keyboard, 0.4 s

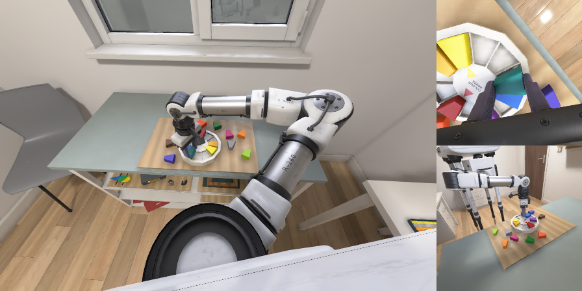R -115 491 363, 0 100 0, -55 0 -83, 42. Camera 555, 0 79 62, 100 0 0

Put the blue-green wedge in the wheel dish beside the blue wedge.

> f10 z16
